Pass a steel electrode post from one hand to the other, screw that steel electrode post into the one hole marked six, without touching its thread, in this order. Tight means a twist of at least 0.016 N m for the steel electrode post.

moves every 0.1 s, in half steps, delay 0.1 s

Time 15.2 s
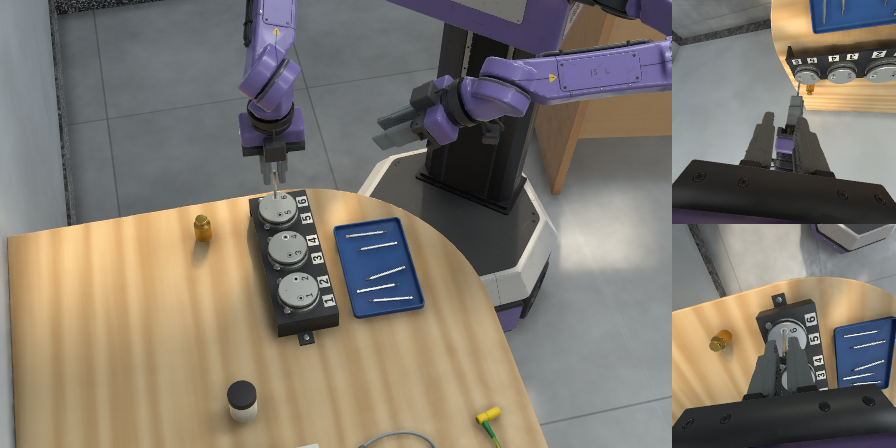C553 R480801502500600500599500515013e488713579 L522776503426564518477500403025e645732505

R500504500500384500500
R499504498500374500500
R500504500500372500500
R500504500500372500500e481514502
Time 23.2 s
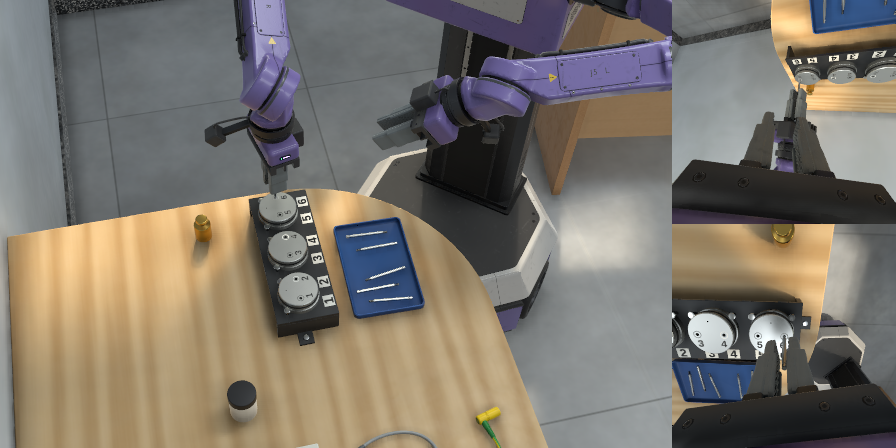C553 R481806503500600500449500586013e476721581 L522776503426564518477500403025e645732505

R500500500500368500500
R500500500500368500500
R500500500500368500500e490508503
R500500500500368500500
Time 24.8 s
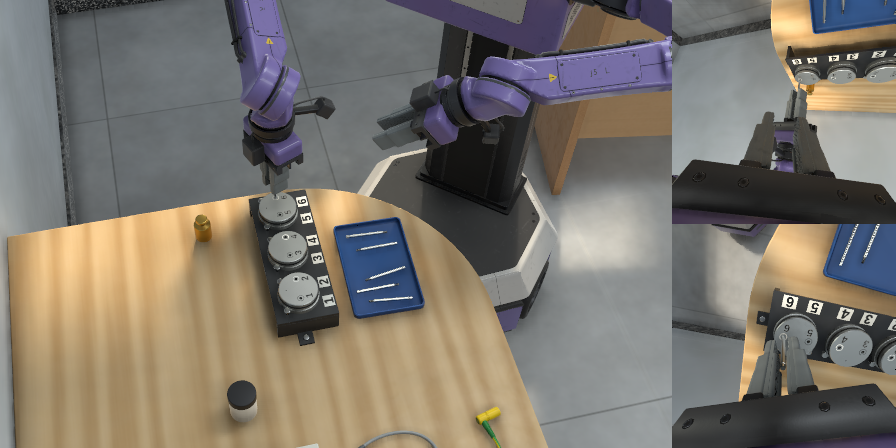C553 R481806503500600500566500425013e469728583 L522776503426564518477500403025e645732505

hold
R500500500500500500487
hold
hold
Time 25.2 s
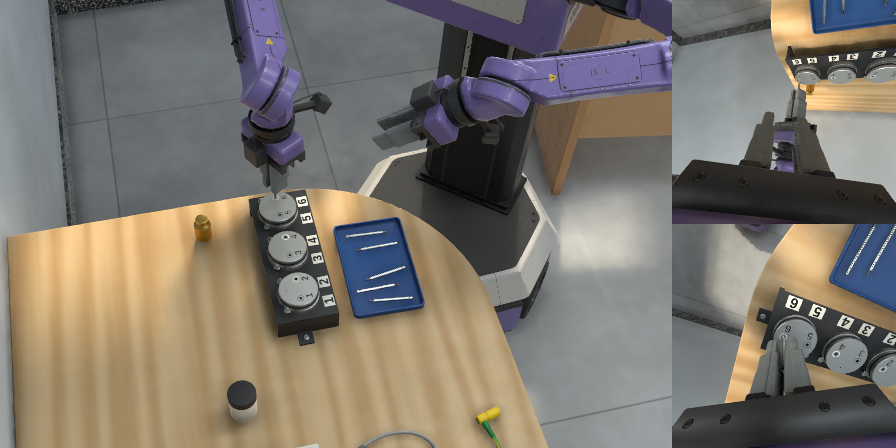C553 R481806503500600500568500427004e469728583 L522776503426564518477500403025e645732505

hold
R500500500500518500500
R500500500500560500500e505492497
R500500500500602500500
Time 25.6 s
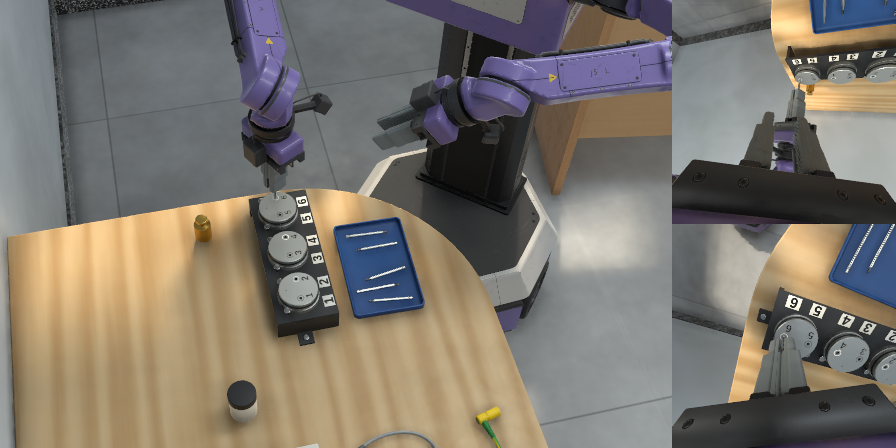C553 R481806503500600500563500423004e469728583 L522776503426564518477500403025e645732505

R500500500500626500500
R500500500500630500500
R500500500500632500500
R500500500500632500500e510490497
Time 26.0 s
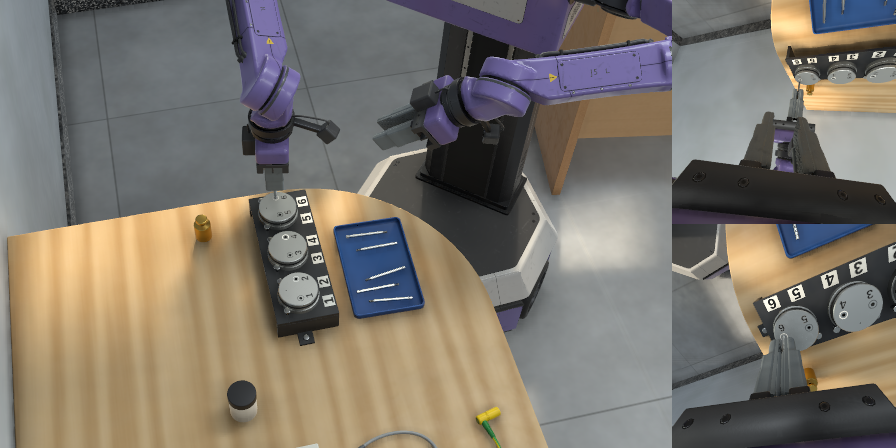C553 R481806503500600500492500400004e470727582 L522776503426564518477500403025e645732505

R500500500500632500500
R500500500500632500500
R500500500500632500500
R500500500500632500500
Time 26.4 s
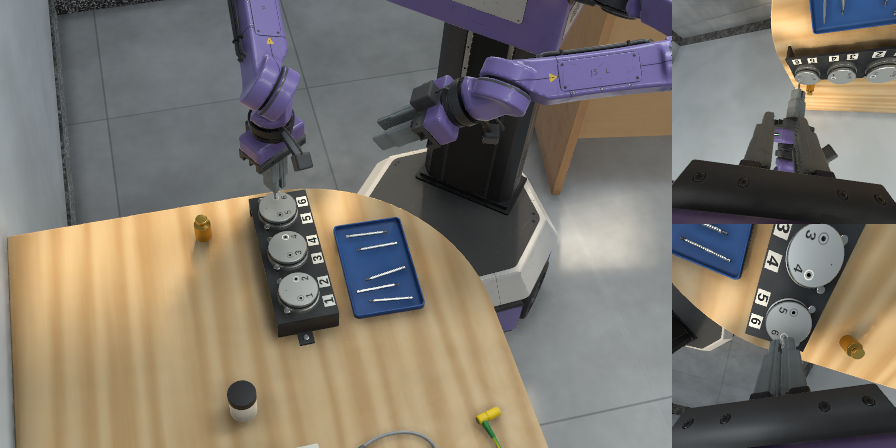C553 R481806503500600500414500448004e472725582 L522776503426564518477500403025e645732505

R500500500500632500500e513488496
R500500500500632500500
R500500500500632500500
R500500500500632500500
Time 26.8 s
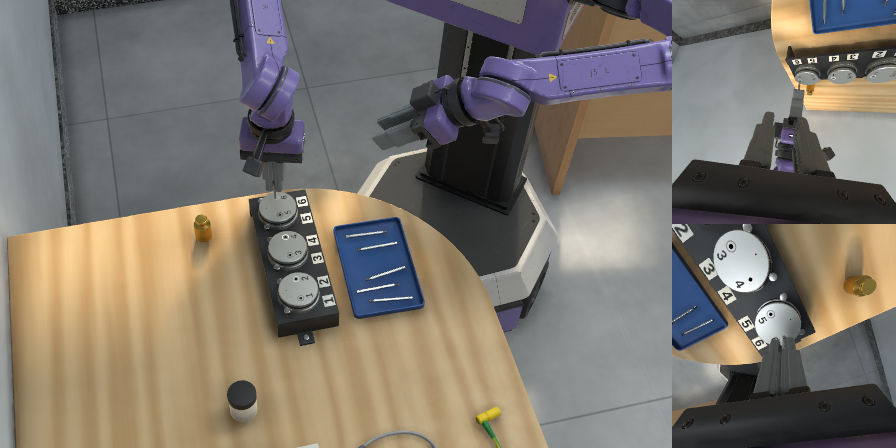C553 R481806503500600500402500519004e473724582 L522776503426564518477500403025e645732505

R500500500500632500500
R500500500500632500500e517486494
R500500500500632500500
R500500500502632499500
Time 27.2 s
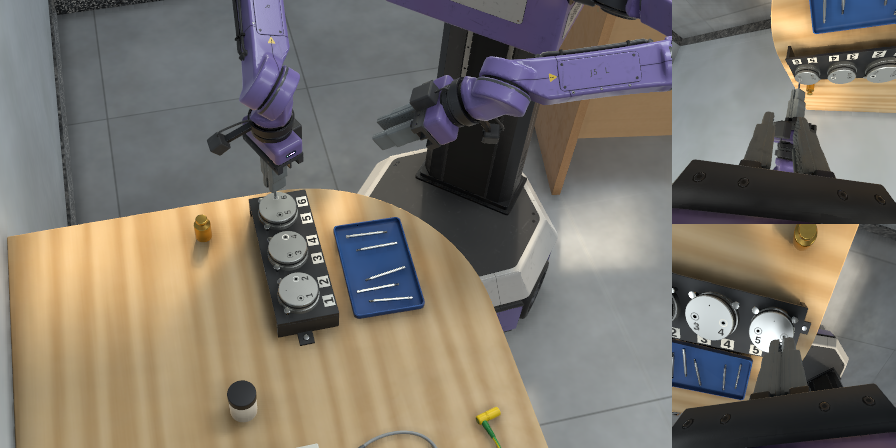C553 R481806503500600500448500585004e475722581 L522776503426564518477500403025e645732505

R500500500502632499500
R500500500500632500500
R500500500500632500500e523484493
R500500500500632500500
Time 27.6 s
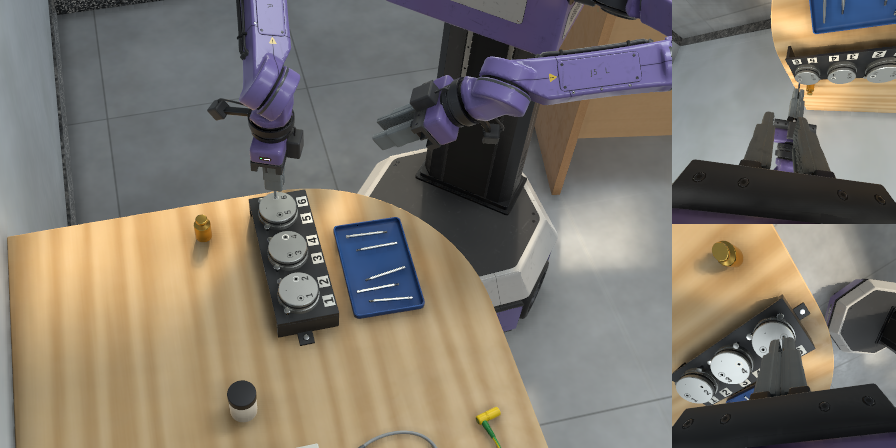C553 R481806503500600500538500592004e479719580 L522776503426564518477500403025e645732505

R500500500502632499500
R500500500500632500500
R500500500500632500500
R500500500500616500500
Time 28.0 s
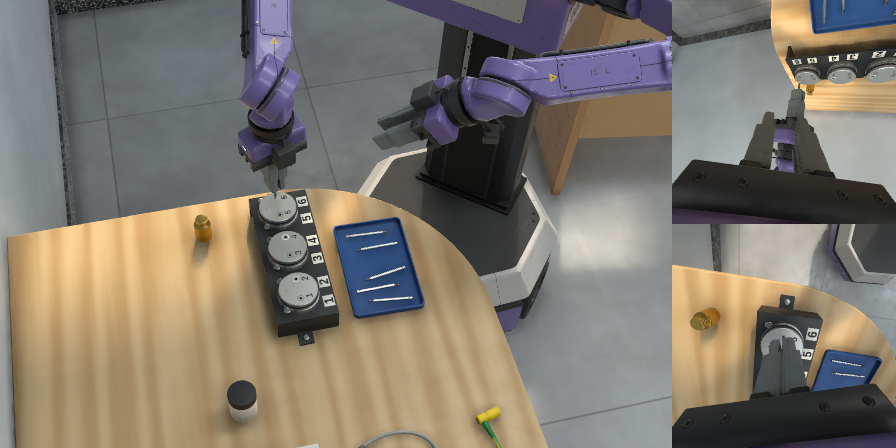C553 R481806503500600500590500543004e483717579 L522776503426564518477500403025e645732505

R500500500502572499500
hold
R500500500500506500500
hold
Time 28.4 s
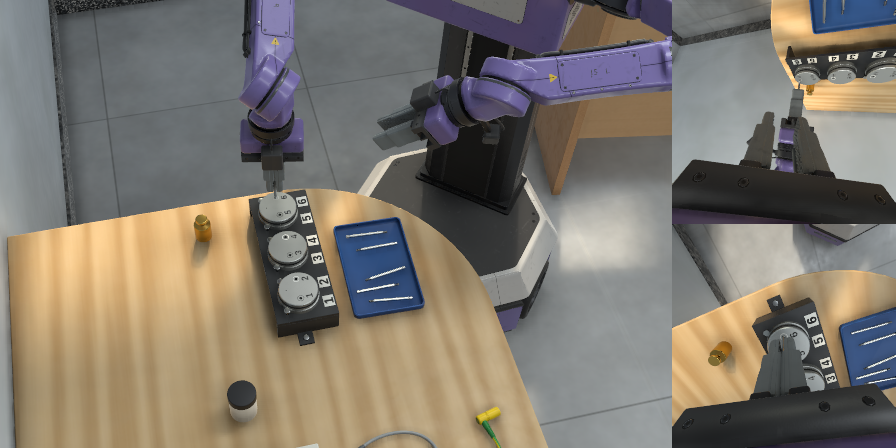C553 R481806503500600500600500502004e485715579 L522776503426564518477500403025e645732505

hold
hold
R500500500500500500510
R500500500500500500509
hold
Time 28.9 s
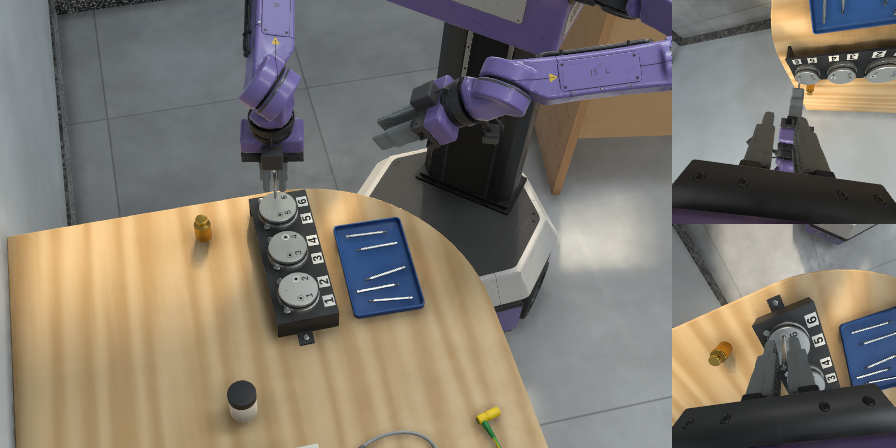C553 R481806502500600500600500502013e485715579 L522776503426564518477500403025e645732505

hold
R500500500500482500500e504500498
R500500500500440500500
R500500500500398500500
R500500500500374500500
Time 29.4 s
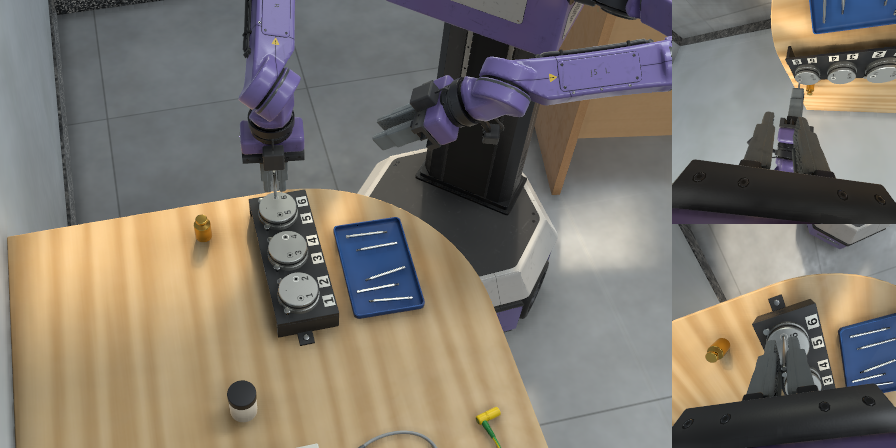C553 R481806502500600500599500515013e485716579 L522776503426564518477500403025e645732505

R498500501500368500500
R500500500500368500500
R500500500500368500500e483510506
R501500502500368500500
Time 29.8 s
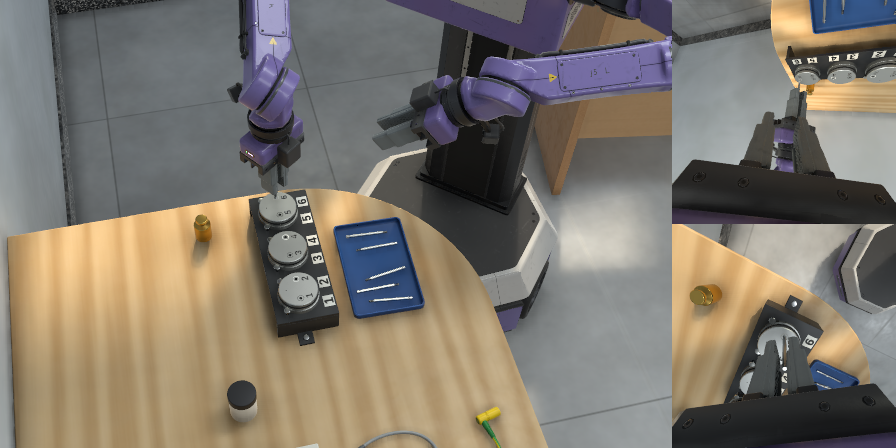C553 R481806502500600500557500582013e480718580 L522776503426564518477500403025e645732505

R500498500500368500500
R500500500500368500500
R500500500498368501500
R500500500498368501500
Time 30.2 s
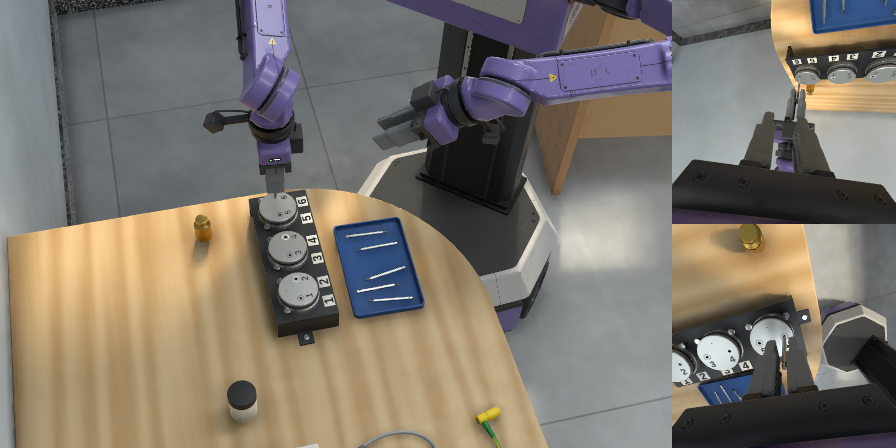C553 R481806502500600500478500598013e477721581 L522776503426564518477500403025e645732505

R500500500500368500500
R500500500500368500500e492508502
R500500500500368500500
R500500500500368500500
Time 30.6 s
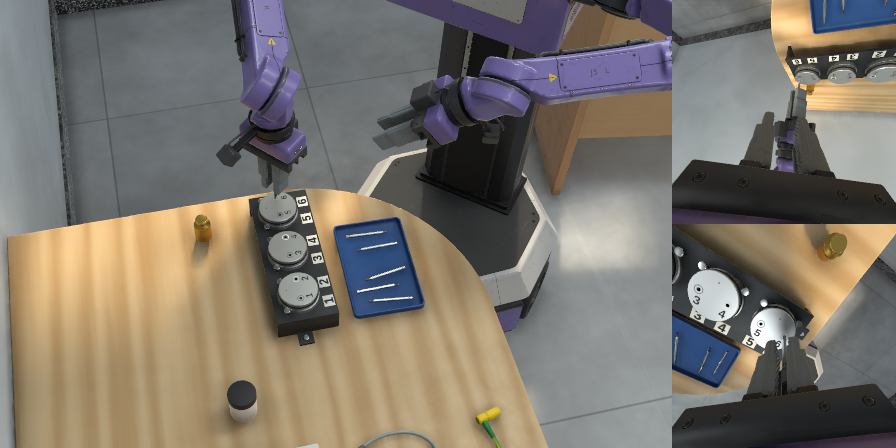C553 R481806502500600500413500549013e474723581 L522776503426564518477500403025e645732505

R501500502500368500500
R500500500500368500500
R500500500500368500500
R500500500500368500500
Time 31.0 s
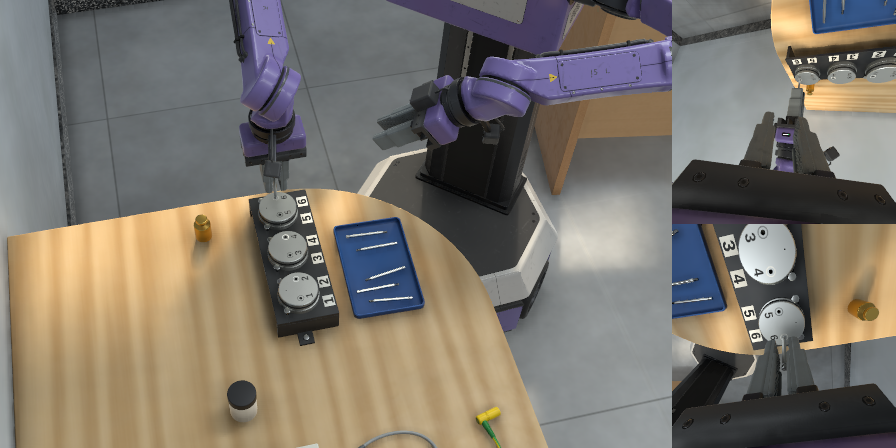C553 R481806503500600500405500468013e472725582 L522776503426564518477500403025e645732505

R500500500500368500500e495506503
R501500502500368500500
R500500500500368500500
R500500500502368499500
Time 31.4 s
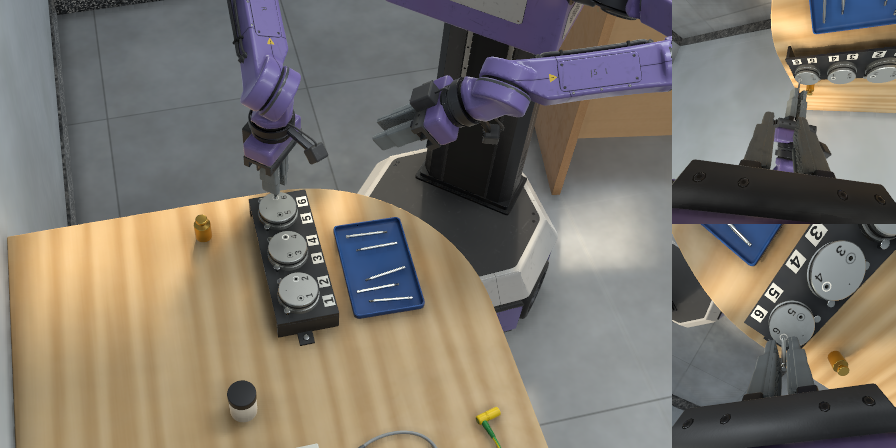C553 R481806502500600500461500408013e471726582 L522776503426564518477500403025e645732505

R500500500502368499500
R500500500500368500500
R500500500500386500500
R501500502500428500500e500498500
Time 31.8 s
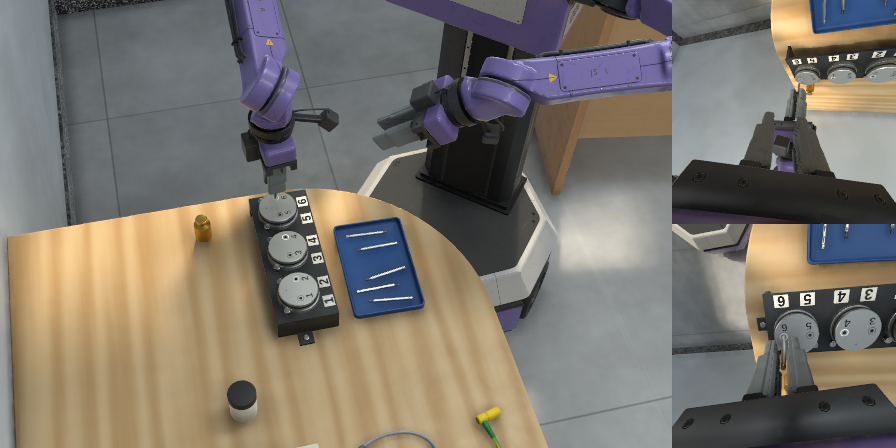C553 R481806502500600500542500409013e469728582 L522776503426564518477500403025e645732505

hold
hold
R500500500500500500487
hold
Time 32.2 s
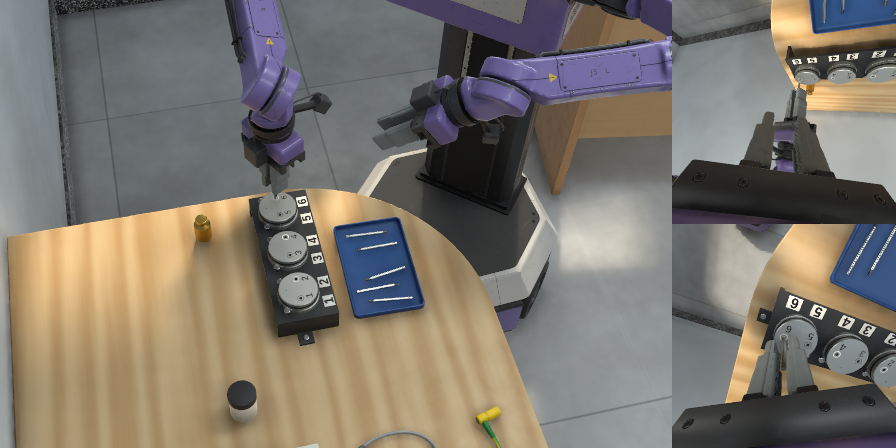C553 R481806503500600500568500427013e469728583 L522776503426564518477500403025e645732505

hold
hold
R500500500500518500500
R500500500500560500500
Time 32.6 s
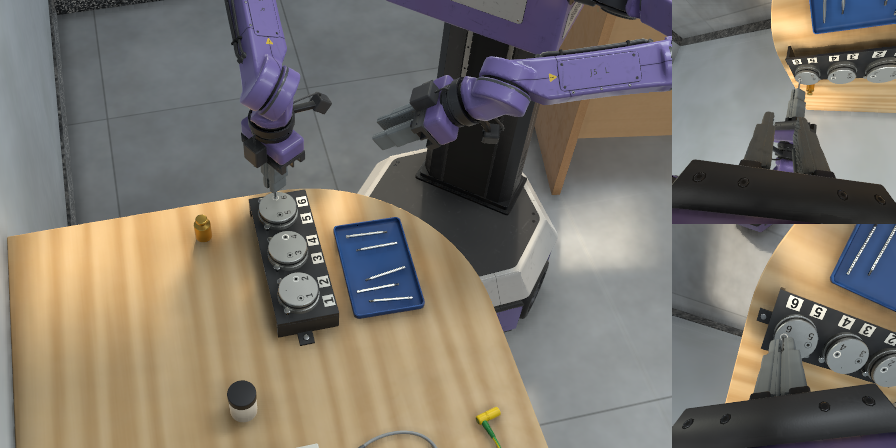C553 R481806503500600500568500427004e469728583 L522776503426564518477500403025e645732505

R500500500500602500500
R500500500500626500500
R500500500500630500500
R500500500500632500500e508490498
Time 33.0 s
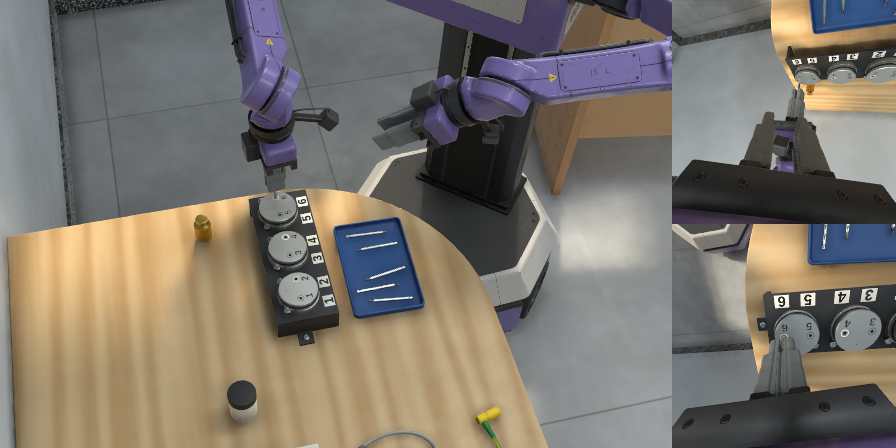C553 R481806503500600500512500401004e470727582 L522776503426564518477500403025e645732505

R500500500500632500500
R500500500500632500500
R500500500500632500500
R500500500500632500500
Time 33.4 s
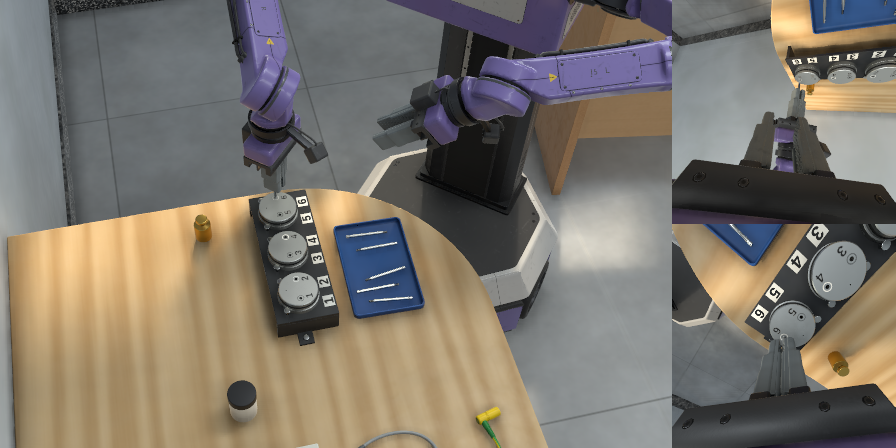C553 R481806503500600500443500418004e471726582 L522776503426564518477500403025e645732505

R500500500500632500500e512488497
R500500500500632500500
R500500500500632500500
R500500500500632500500
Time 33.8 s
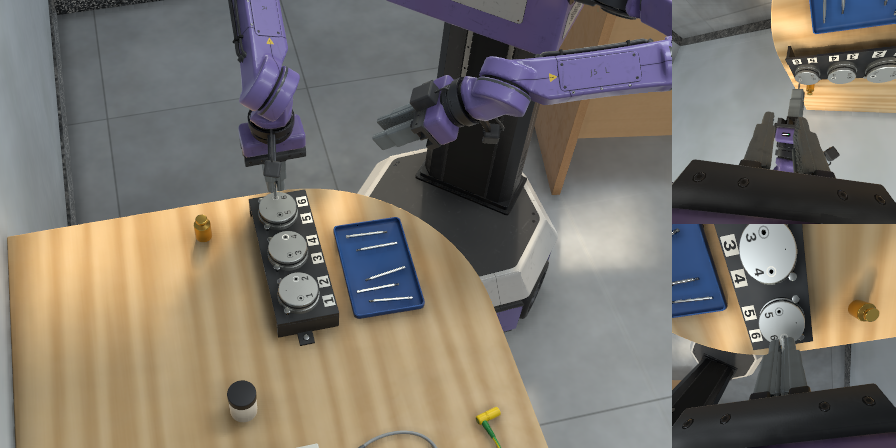C553 R481806503500600500401500487004e473724582 L522776503426564518477500403025e645732505

R500500500500632500500
R500500500500632500500e516486497
R502500499500632500500
R502500499502632499500
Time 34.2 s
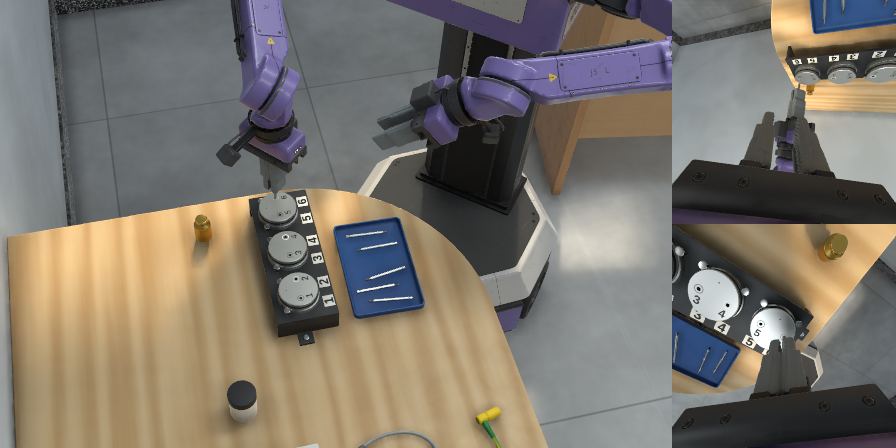C553 R481806503500600500431500573004e475722581 L522776503426564518477500403025e645732505

R502500499502632499500
R502500499500632500500
R500500500500632500500e520484495
R500500500500632500500
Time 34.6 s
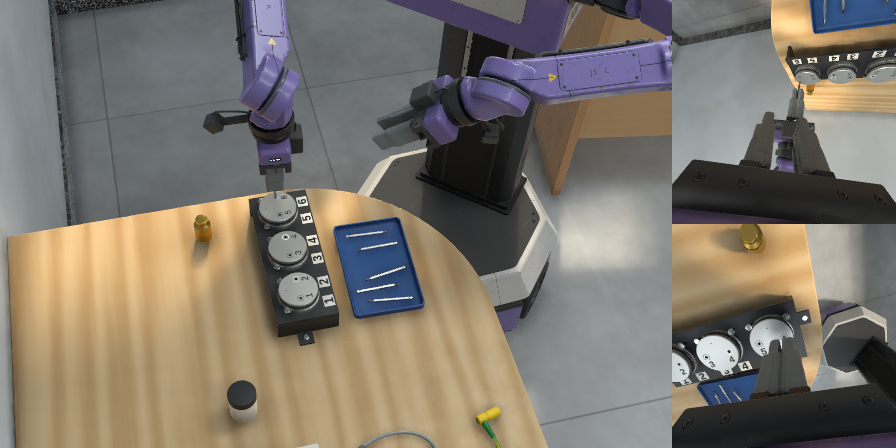C553 R481806503500600500498500600004e477720581 L522776503426564518477500403025e645732505

R500500500500632500500
R500500500500632500500
R500500500500632500500
R502500499500632500500e530486492
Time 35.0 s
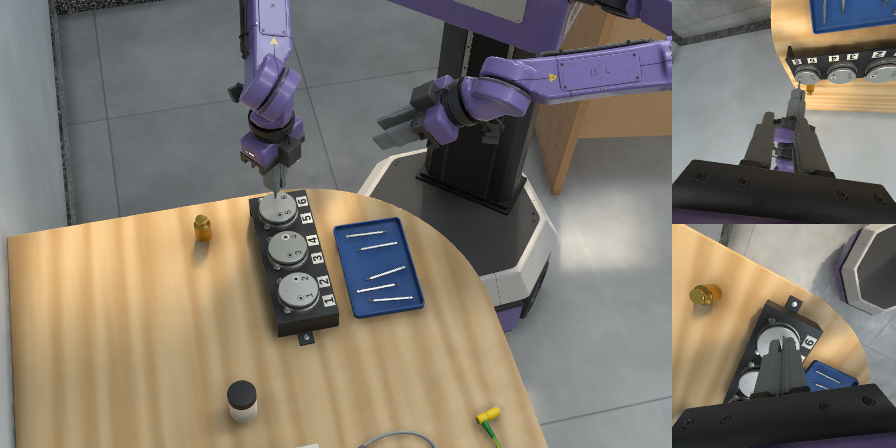C553 R481806503500600500573500569004e481718580 L522776503426564518477500403025e645732505

R502500499500616500500
R500500500500572500500
R500500500500530500500
hold
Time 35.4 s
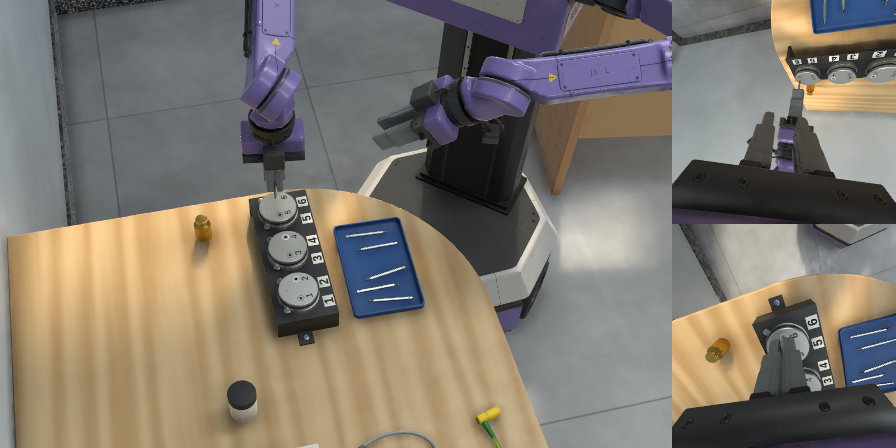C553 R481806503500600500600500504004e485715579 L522776503426564518477500403025e645732505

hold
R500500500500500500510
R500500500500500500509
hold
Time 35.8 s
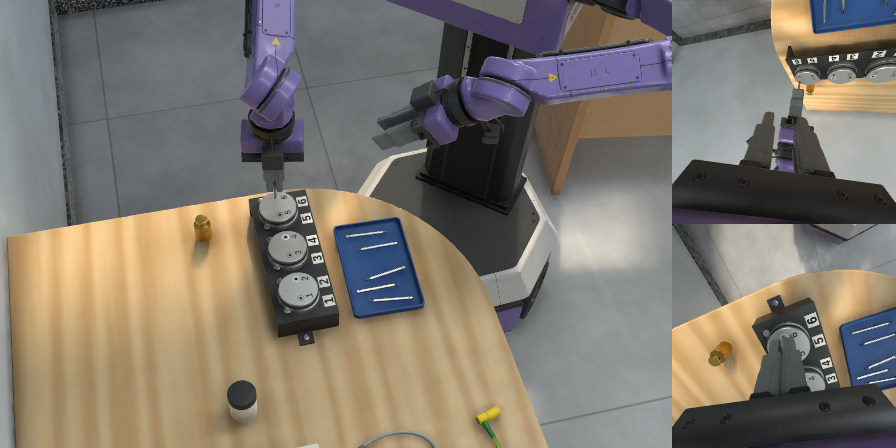C553 R481806503500600500600500502014e486715579 L522776503426564518477500403025e645732505

hold
R500498500500496500500
R500498500500462500500
R500500500500418500500
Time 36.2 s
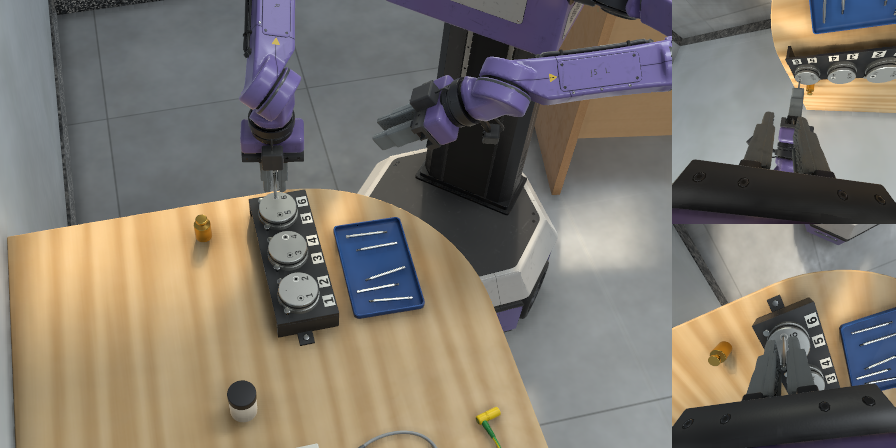C553 R481806502500600500600500504013e485715579 L522776503426564518477500403025e645732505

R500500500500382500500
R500502500500370500500
R500500500500368500500e480512505
R500500500500368500500
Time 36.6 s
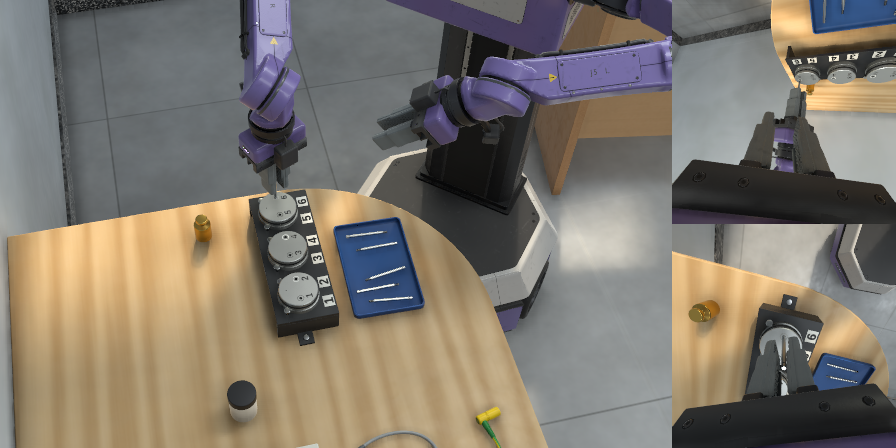C553 R481806502500600500566500575013e480718580 L522776503426564518477500403025e645732505

R501500502500368500500
R500500500500368500500
R498500501500368500500
R500500500500368500500
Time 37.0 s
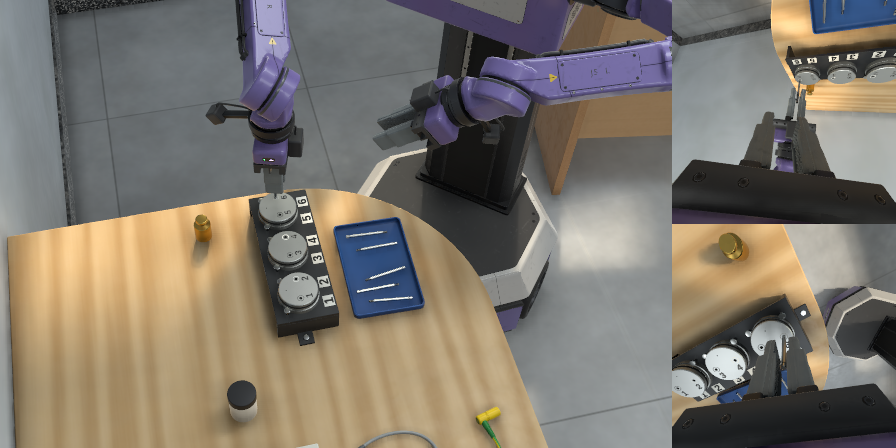C553 R481806503500600500488500599013e477721581 L522776503426564518477500403025e645732505

R500500500498368501500e488508503
R502500499498368501500
R500500500500368500500
R500500500500368500500
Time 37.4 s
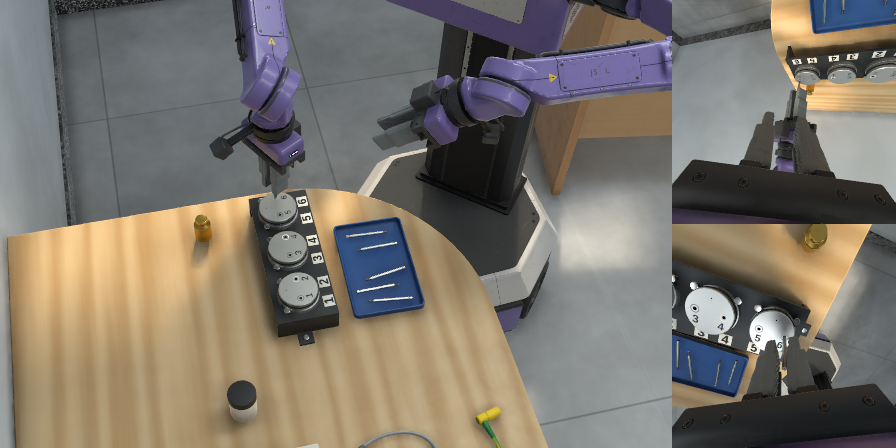C553 R481806502500600500425500566013e475722581 L522776503426564518477500403025e645732505

R498500501500368500500
R500500500500368500500
R501500502500368500500
R500498500500368500500e495504503
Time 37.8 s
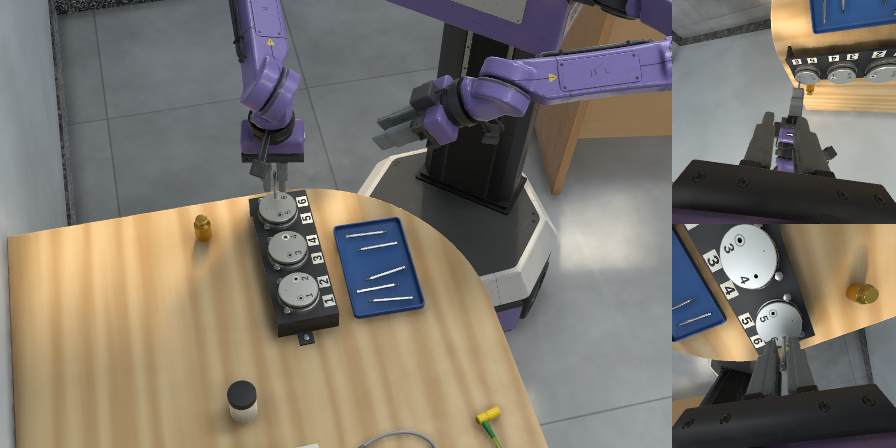C553 R481806503500600500401500488013e473725582 L522776503426564518477500403025e645732505

R500500500500368500500
R500500500500368500500
R500500500500368500500
R500500500500368500500
